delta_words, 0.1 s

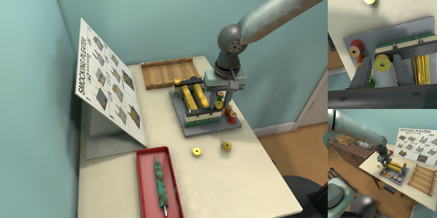R 170 513 533, 0 100 0, -100 0 -7, 35. Camera 612, -1 71 71, 100 1 0

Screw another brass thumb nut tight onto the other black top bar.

R right 0 ccw 29
